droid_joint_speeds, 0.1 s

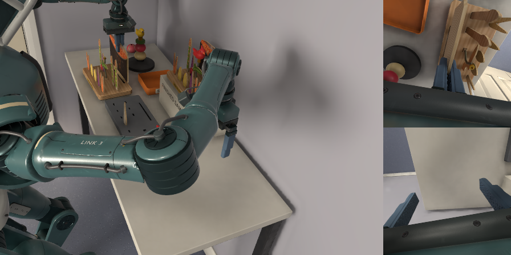R joints 121 54 -110 96 -72 93 -141, 468 -293 240, 0 0 -100, 0 100 0, 110. L joints 108 52 -113 70 -77 86 -79, 540 403 161, -1 0 -100, -100 8 1, 3. Torso joints 354. Base. Camera 15 -776 783, 49 61 -62, 82 -56 10

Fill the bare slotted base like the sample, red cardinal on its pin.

[0.00, 0.01, 0.00, 0.01, 0.00, 0.00, 0.00, 0.00, -0.01, 0.02, 0.00, 0.05, -0.01, -0.02, 0.03, 1.00, 0.000, 0.000, 0.000, 0.00]
